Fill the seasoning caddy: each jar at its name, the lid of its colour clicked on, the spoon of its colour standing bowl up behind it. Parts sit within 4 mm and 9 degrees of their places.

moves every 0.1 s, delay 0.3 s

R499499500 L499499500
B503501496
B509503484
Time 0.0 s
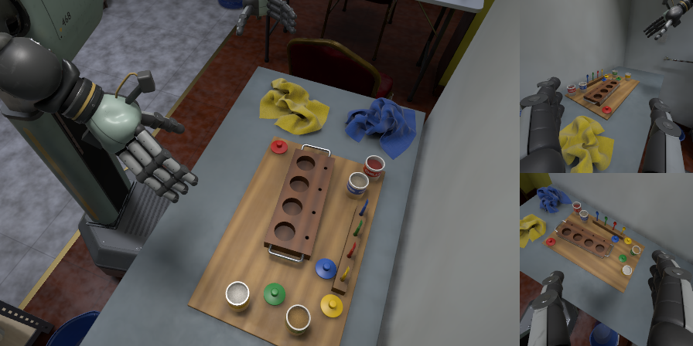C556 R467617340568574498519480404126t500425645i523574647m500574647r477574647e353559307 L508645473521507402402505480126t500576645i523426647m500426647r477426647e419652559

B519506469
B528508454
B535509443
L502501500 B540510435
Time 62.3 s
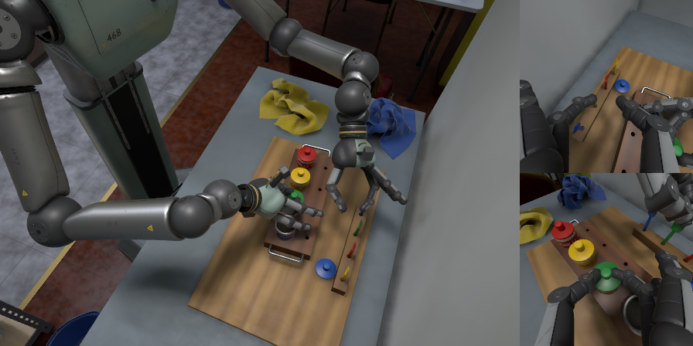C556 R522684361566563542555498416012t500485644i523578645m500514646r477578645e404657329 L555672347503562421400501497028t500524645i523398629m500478647r477397629e521651467

hold
R494527499
R495522499
R496515500
R498507501
R499499502
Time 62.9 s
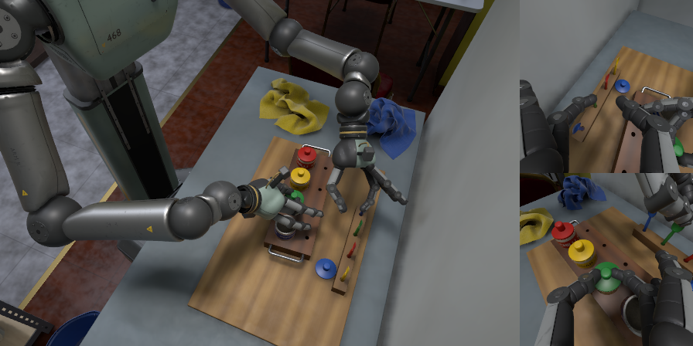C556 R522684361566563542555499416011t500484644i523578645m500513646r477577645e404657329 L555672347503562421400501497028t500524645i523398629m500478647r477397629e522651467

R499494502
R499490502
Rt500520491i500499500m500470484
R498495501t500514495i500498500m500479490r500498501
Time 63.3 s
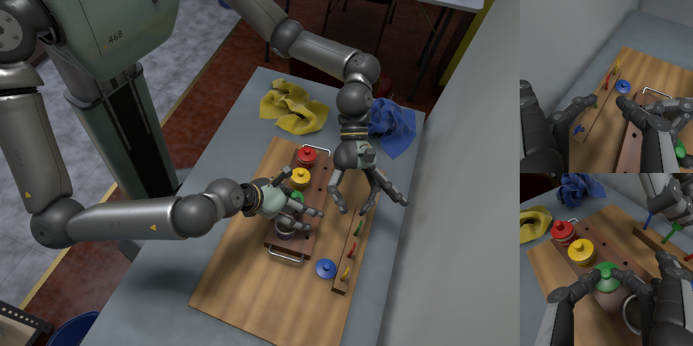C556 R522683360563566541555499416011t500485644i523578645m500513646r477577645e406656328 L556673346503562422400501497028t500524645i523398629m500478647r477397629e522651467

Rt500511496m500482492
Rt500512496r500499500
Ri500501500r500501500
hold
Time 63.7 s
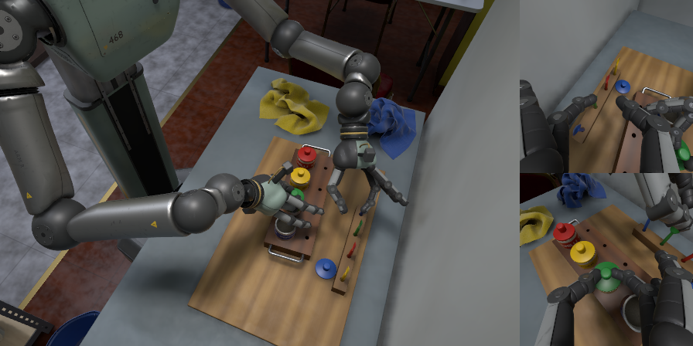C556 R522681361563567540555498416012t500484644i523576646m500513646r477576646e407656328 L555672347503562422400501497028t500524645i523398629m500478647r477397629e521651467

hold
hold
hold
R499499502
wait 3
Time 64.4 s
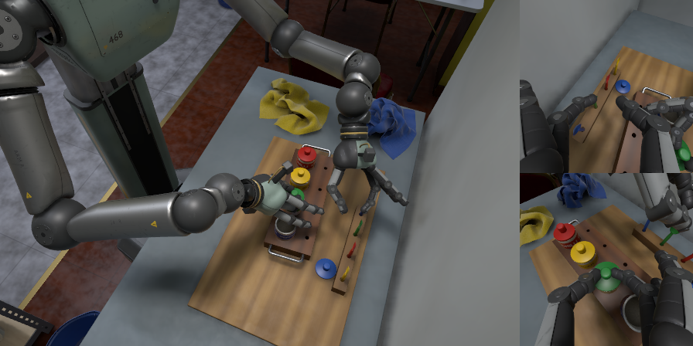C556 R522681361563567540555498416012t500484645i523577646m500513646r477577645e407656328 L555673347503562422400501497028t500524645i523398629m500478647r477397629e521651467

R499502500
R499504500
R499505501
R499505501t500510497i500501500m500486495
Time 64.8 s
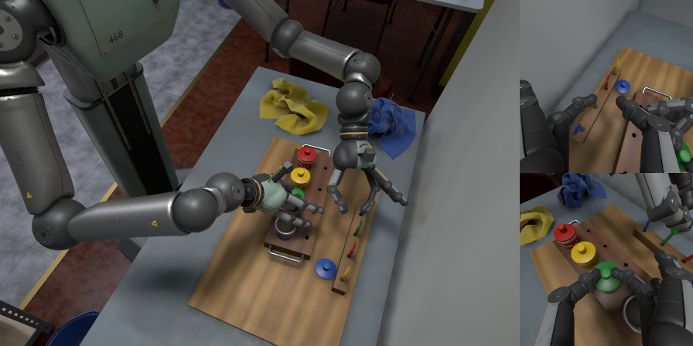C556 R522681361563566540555498416012t500484645i523577646m500513646r477577646e407656328 L555673347503562422400501497028t500524645i523398629m500478647r477397629e521651467

Rt500503499i500501500m500495499
R499500500t500499500i500499500m500501500
Ri500499500
Rt500499500m500500499
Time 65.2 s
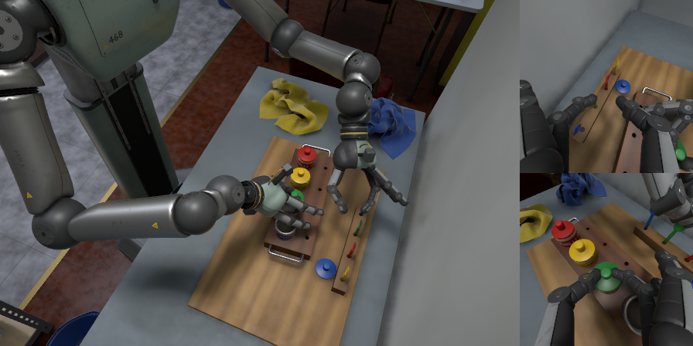C556 R522683361563566540555498417012t500484645i523578645m500514647r477577646e406656328 L555673347503562422400501497028t500524645i523398629m500478647r477397629e521651467

Rt500499500m500500499
R499498501t500497500m500502500
R497493500t500493500i500509496m500507500r500508496
R497487497t500493500i500514493m500507500r500515492
R498484490500503500500t500496500i500517490m500505500r500517491
